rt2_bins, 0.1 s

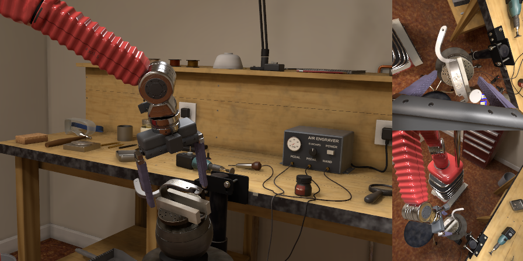R 439 458 198, -1 33 -94, 53 80 27, 128. Camera 1026 -427 510, -51 84 -16, 85 53 3

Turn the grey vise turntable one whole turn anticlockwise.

0 128 124 141 129 133 112 1
